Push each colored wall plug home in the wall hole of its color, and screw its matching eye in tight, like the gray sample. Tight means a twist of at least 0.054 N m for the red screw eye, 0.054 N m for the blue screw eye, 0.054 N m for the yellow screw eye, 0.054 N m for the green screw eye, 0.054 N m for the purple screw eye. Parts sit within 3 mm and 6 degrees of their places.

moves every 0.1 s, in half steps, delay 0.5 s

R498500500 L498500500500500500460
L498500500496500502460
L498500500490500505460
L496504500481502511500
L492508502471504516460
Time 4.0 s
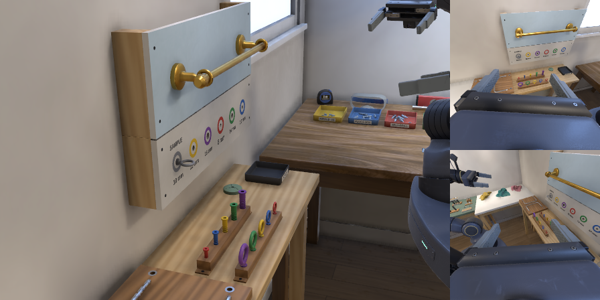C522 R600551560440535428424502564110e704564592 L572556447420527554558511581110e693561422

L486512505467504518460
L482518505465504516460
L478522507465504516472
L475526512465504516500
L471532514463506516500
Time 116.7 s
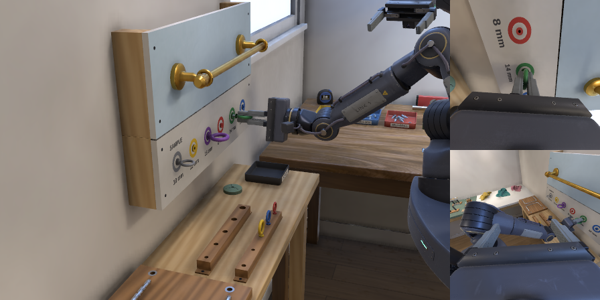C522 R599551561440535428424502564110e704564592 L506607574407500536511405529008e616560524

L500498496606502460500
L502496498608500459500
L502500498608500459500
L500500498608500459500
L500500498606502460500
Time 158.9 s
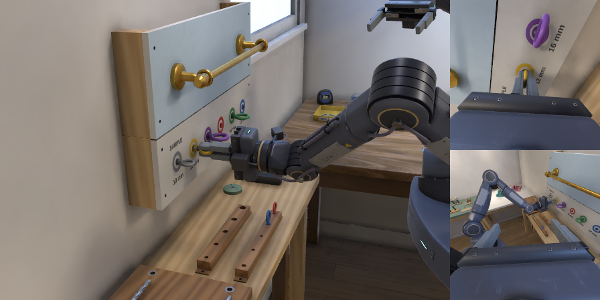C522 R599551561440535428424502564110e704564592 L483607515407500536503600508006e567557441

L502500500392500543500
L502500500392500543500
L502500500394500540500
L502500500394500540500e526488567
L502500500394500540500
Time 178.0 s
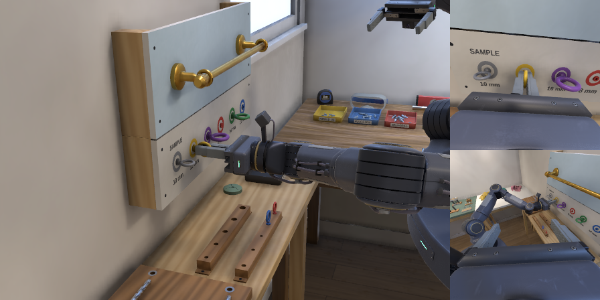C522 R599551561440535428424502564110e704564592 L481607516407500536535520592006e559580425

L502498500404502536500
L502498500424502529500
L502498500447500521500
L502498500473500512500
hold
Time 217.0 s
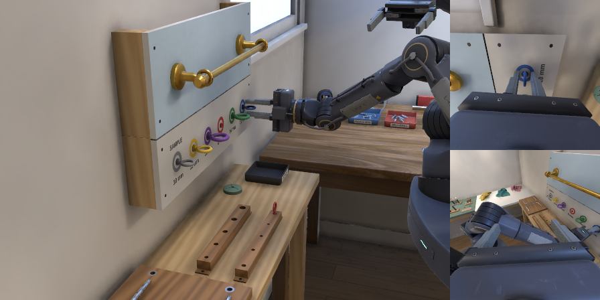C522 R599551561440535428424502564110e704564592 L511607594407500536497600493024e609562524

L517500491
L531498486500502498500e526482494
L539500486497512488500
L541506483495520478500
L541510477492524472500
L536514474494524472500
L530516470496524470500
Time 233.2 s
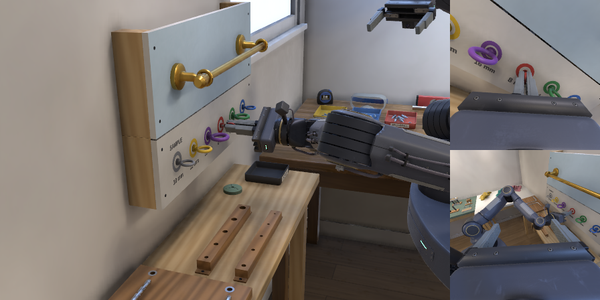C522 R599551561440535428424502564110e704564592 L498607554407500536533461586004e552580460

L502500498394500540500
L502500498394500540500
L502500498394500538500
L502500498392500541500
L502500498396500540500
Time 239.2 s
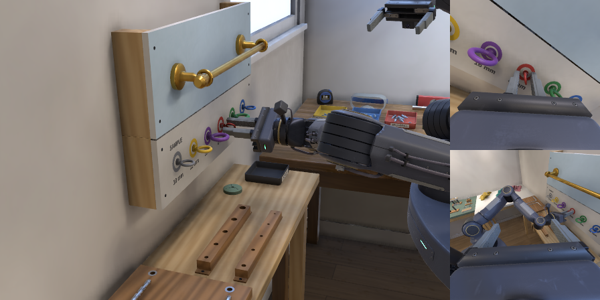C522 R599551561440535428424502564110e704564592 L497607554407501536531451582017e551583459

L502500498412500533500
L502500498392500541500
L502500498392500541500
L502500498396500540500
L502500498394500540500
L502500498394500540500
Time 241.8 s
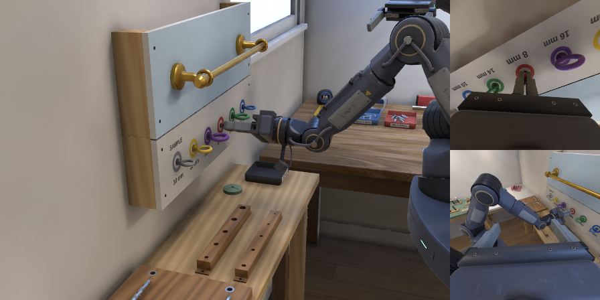C522 R599551561440535428424502564110e704564592 L497607554407500536473432431004e599550509

L502500498396500540531
L502500498396500540500
L502500498408500536500
L502500498480500507500
L502500498559500478500
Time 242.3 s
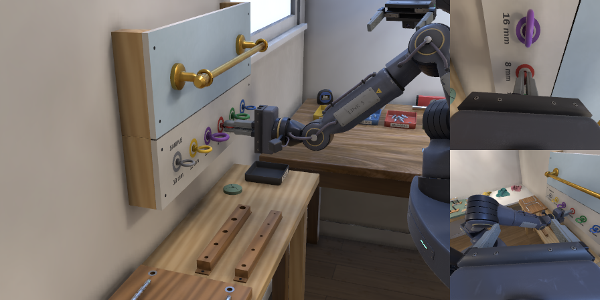C522 R599551561440535428424502564110e704564592 L497607554407500536505401512004e611558522

L500498496600500462500
L500500498608500457500
L500498498608500457500
L500498498608500459500
L500498498606500460500
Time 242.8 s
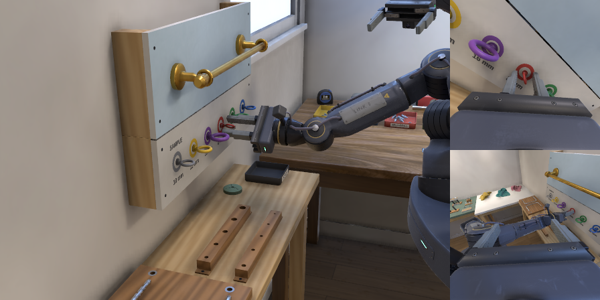C522 R599551561440535428424502564110e704564592 L497607555407500536528438573035e621571532

L502498498608500457500
L502498498608500457500
L502500498606500460500
L500498498606500460500
L500498498606502460500
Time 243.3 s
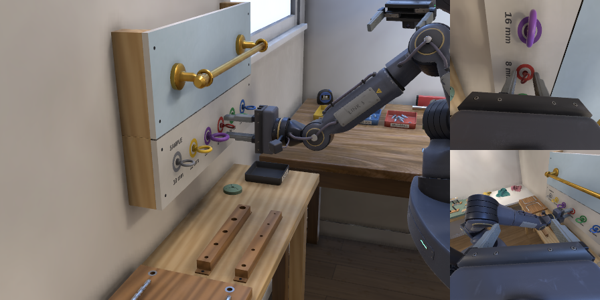C522 R599551561440535428424502564110e704564592 L497607554407500536496401490035e608555519

L500498498608502459500
L502500498608500459500
L502500498606500460500
L502498498608500459500
L500498498608502459500
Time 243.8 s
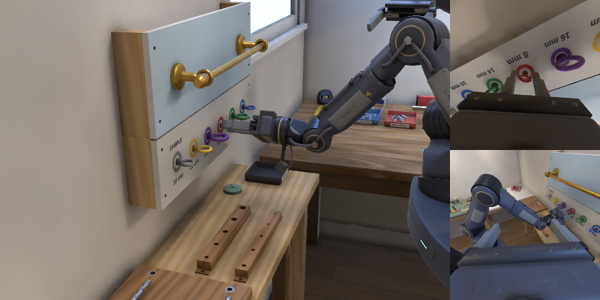C522 R599551561440535428424502564110e704564592 L497607555406500535468460414035e594548503

L500498498608502459500
L502498498604500460500
L502500498608500459500
L502500498608500459500
L500500498608500459500
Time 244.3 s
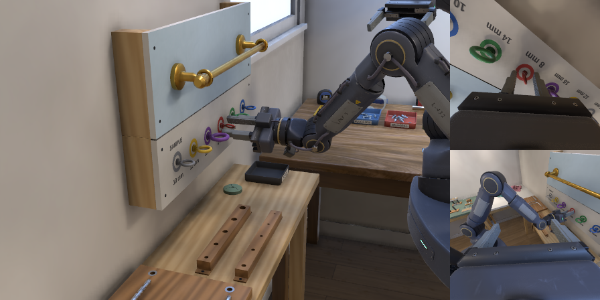C522 R599551561440535428424502564110e704564592 L497607554406500535472559425035e580549489

L502498498608500459500
L502498498608502459500
L502498498606502462500
L502500498606500462500
L502500498606500460500e466556468
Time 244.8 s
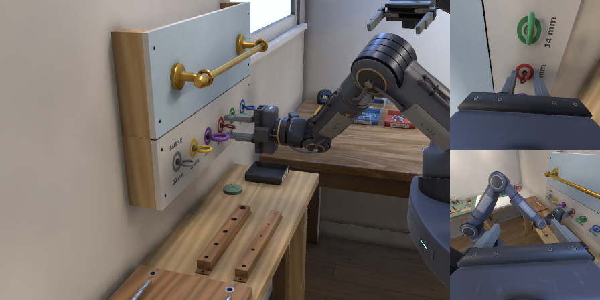C522 R599551561440535428424502564110e704564592 L497607555407500535504599511035e569556477

L502498498604500460465
L502498498604500460500
L502498498600500464500
L500498498565500478500
L502498498524500493500
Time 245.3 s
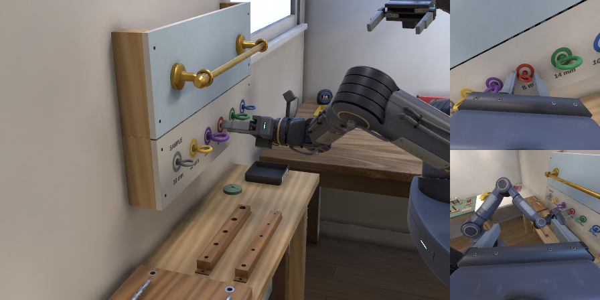C522 R599551561440535428424502564110e704564592 L497607555407500536533539586035e558568466

hold
hold
hold
L502498496500500500500
hold
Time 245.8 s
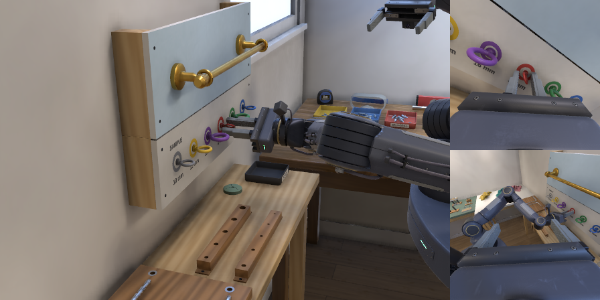C522 R599551561440535428424502564110e704564592 L497607555407500536531451582018e551584459

hold
L502498498457500517500
L502498498414500533500
L502498498394500540500
L502498498394500540500
L502498498392500541500
L502498498394500540500
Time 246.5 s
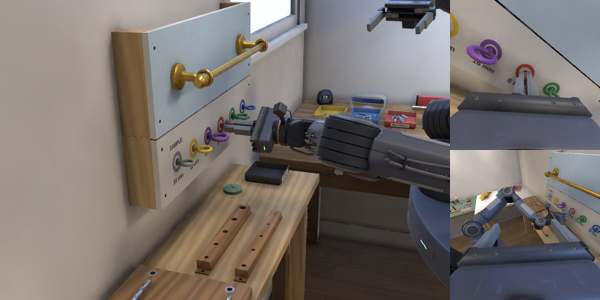C522 R599551561440535428424502564110e704564592 L497607555407500536533460586004e552582459

L502498498396500540500
L502498498394500540500
L502498498392500541500
L502500498396500540500
L502500498392500543500
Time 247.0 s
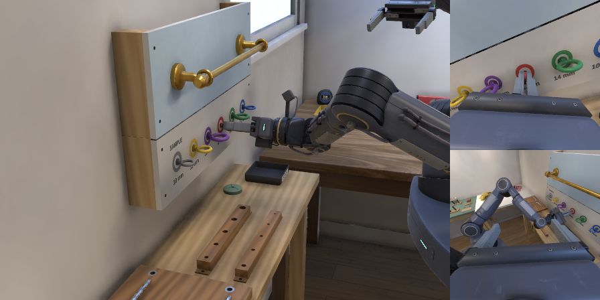C522 R599551561440535428424502564110e704564592 L497607555407500536531551580004e559567467

L502500498394500540500
L502500498392500541500e549472549
L502500498396500540500
L502500498396500540500
L502500498394498540500
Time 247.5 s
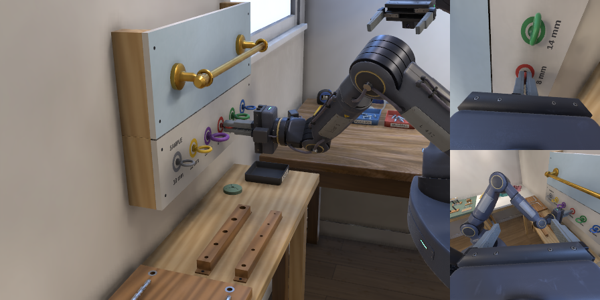C522 R599551561440535428424502564110e704564592 L497607555407500536499600499004e569555477

L502500498394498540500
L502500498394500540500
L502500498394500540500
L502500498394500540500
L502500498396500540500
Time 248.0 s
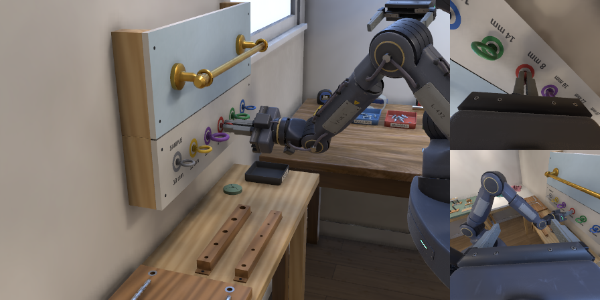C522 R599551561440535428424502564110e704564592 L497607555407500536467539414004e583549492

L502500498392500541500
L502500498394500540500
L502500498394500540500
L502500498396500540500
L502500498392500543500
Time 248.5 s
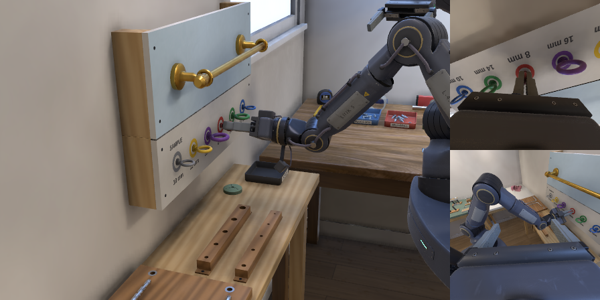C522 R599551561440535428424502564110e704564592 L496607555407500536469449420004e593548503

L502500498396500540500e558558563
L502500498396500540531
L502500498394500540500
L502500498410500534500
L502500498482502507500
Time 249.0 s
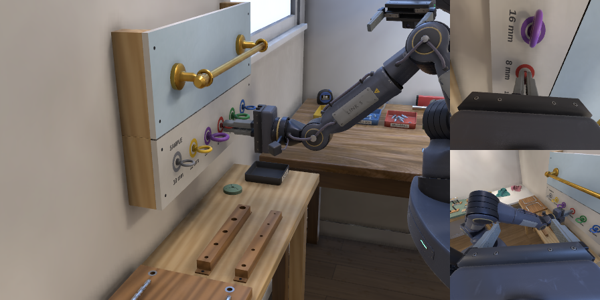C522 R599551561440535428424502564110e704564592 L496607555407500536504401512004e611558521

L502500498561502476500
L500498496602500462500
L500498498610500457500
L500498498606500460500
L502498498606500460500
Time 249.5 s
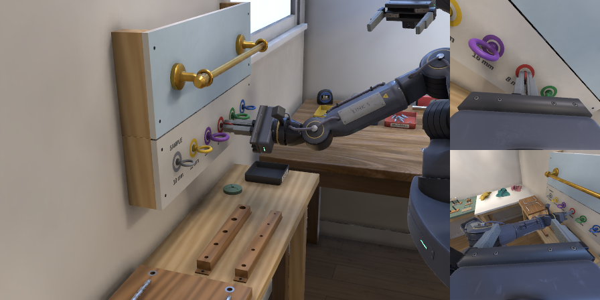C522 R599551561440535428424502564110e704564592 L496607555407500535529442576008e621572533

L502498500604500460500
L500498498606500460500
L500498498606502460500
L500500498606502460500
L502498498608500459500
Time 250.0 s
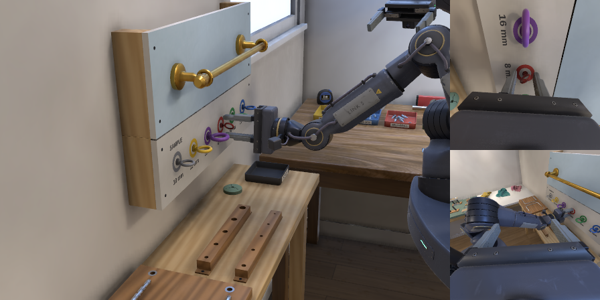C522 R599551561440535428424502564110e704564592 L496607555407500535500400498035e611558521

L502498498606500460500
L502498498606502460500
L500500498606502460500
L500500498606502460500
L502498498608500459500
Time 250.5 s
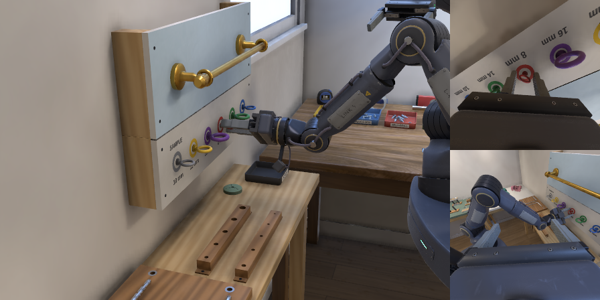C522 R599551561440535428424502564110e704564592 L496607555407500536469451418035e596549505

L502498498608500459500
L502498498606502460500
L500500498604502460500
L500500498606500460500
L502500498608500459500
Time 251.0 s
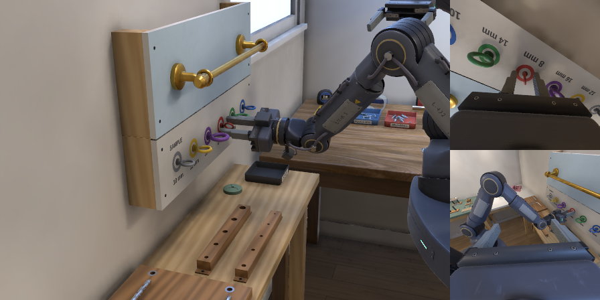C522 R599551561440535428424502564110e704564592 L496607555407500536469551420035e582549491

L502498498608500459500
L502498498604500462500
L502498498606500460500
L502498498608500459500
L502498498608500459500
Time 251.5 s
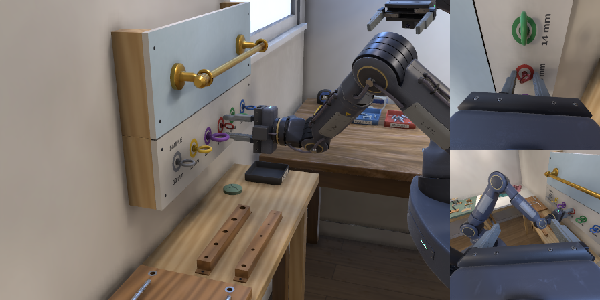C522 R599551561440535428424502564110e704564592 L496607555407500536505599512035e568556477

L500500498606500462500e466556466
L500498498606500462465
L502498498606500460500
L502498498602500462500
L502498496563500478500
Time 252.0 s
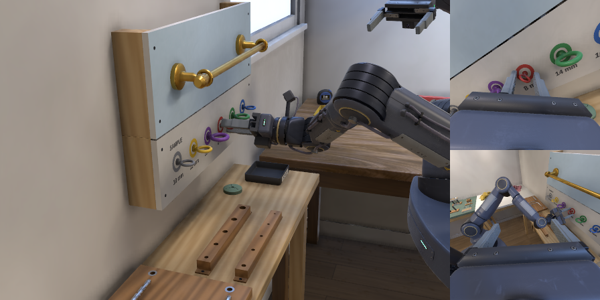C522 R599551561440535428424502564110e704564592 L496607555407501535531549581035e560565468

hold
hold
L502500498500500500500
hold
hold
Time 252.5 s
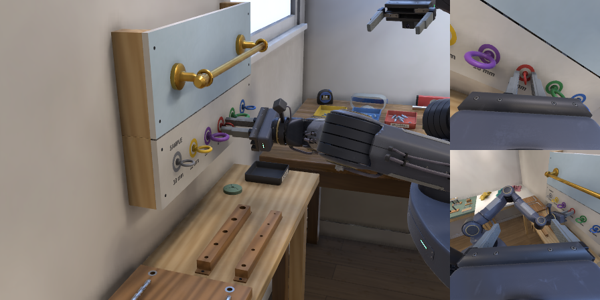C522 R599551561440535428424502564110e704564592 L496607555407501535531453583017e551583459

L502500498457500517500
L502500498416500533500
L502500498398500538500
L502500498396500538500
L502500498398500538500
L502500498398500538500
L502500498396500538500
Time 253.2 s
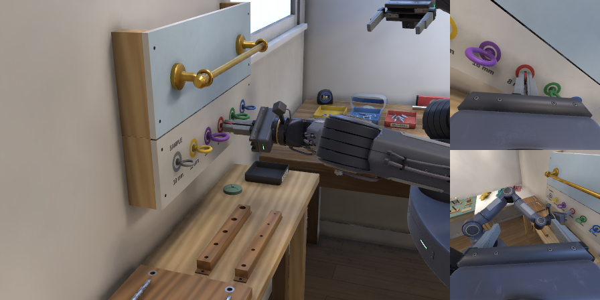C522 R599551561440535428424502564110e704564592 L496607555407500536533461586004e551583459

L502500498398500538500
L502500498396500540500
L502500498404500538500
L502500498422500529500
L502498496445500519500
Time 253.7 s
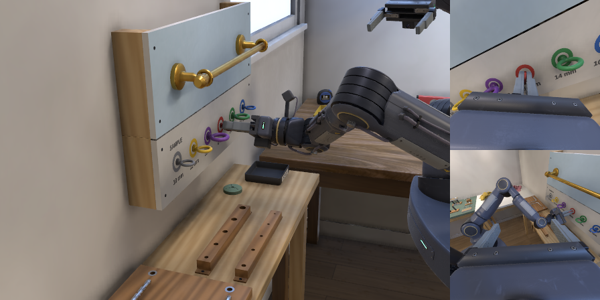C522 R599551561440535428424502564110e704564592 L496607555407500536529557577004e560565468

L502498496473500510500
L502498496490500505500
hold
hold
L502498498498500502520
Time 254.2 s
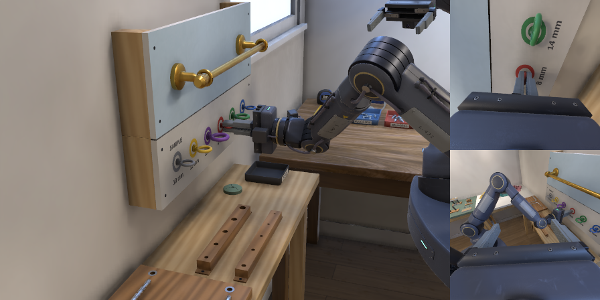C522 R599551561440535428424502564110e704564592 L496607555407500536500600499004e570555478

hold
hold
hold
hold
L502498498498500500500
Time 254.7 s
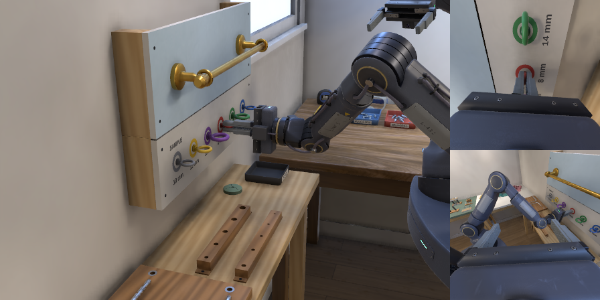C522 R599551561440535428424502564110e704564592 L496607555407500536497600492004e570554479

hold
hold
hold
hold
hold
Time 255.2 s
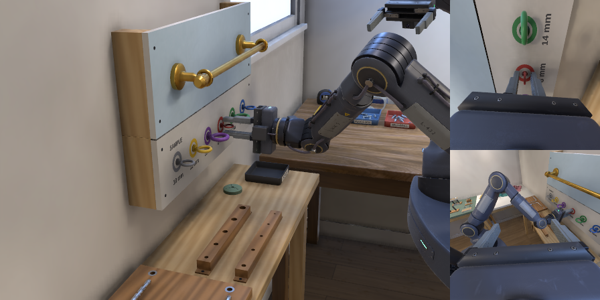C522 R599551561440535428424502564110e704564592 L496607555407500536496600491024e570555479

hold
L520498493
L537498486
L551500479498500492500
L557506475493500482540
L553512477490498475540
L545520481488498469540
L535524486488500467540e533468482
L533526486488500467539
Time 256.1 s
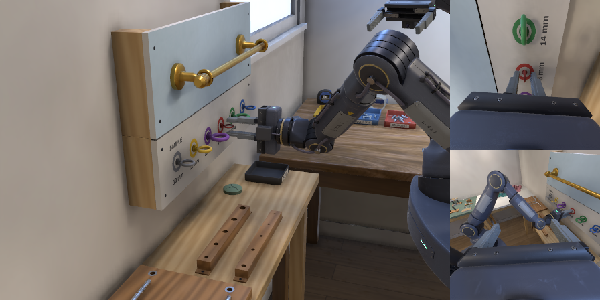C522 R599551561440535428424502564110e704564592 L501607553407501536497600491024e573551477

L531528486486500467500
L527528486486500467500
L525522488488500467500
L525518488488500467500
L521512491490500475500
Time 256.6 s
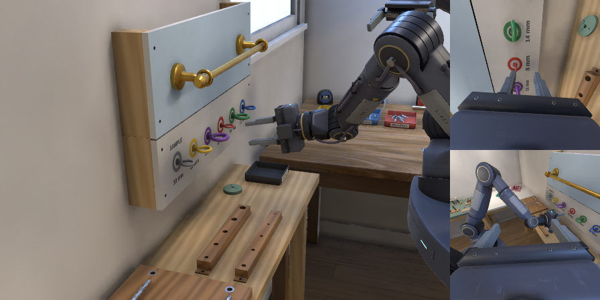C522 R599551561440535428424502564110e704564592 L513612549410528534523596481053e581542472

L514506493495500482500
L508502496497500490500
hold
hold
hold
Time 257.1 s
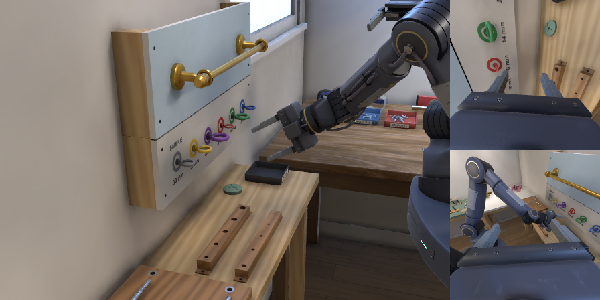C522 R599551561440535428424502564110e704564592 L519618546422554530547583471070e585539469

hold
hold
hold
hold
hold
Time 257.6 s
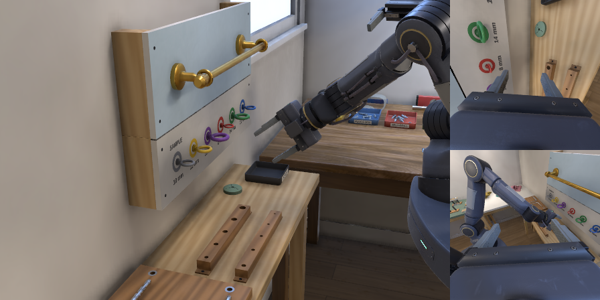C522 R599551561440535428424502564110e704564592 L521619545427562528554578469070e586538468

hold
hold
hold
hold
hold
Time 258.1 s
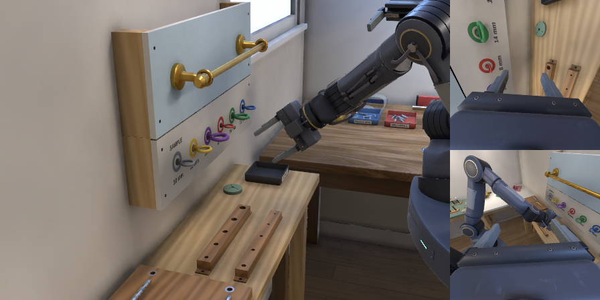C522 R599551561440535428424502564110e704564592 L521619545427562528554578469070e586538468

hold
hold
hold
hold
hold
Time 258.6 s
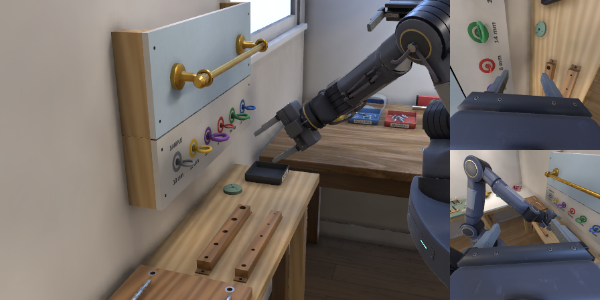C522 R599551561440535428424502564110e704564592 L521619545427562528554578469070e586538468

done
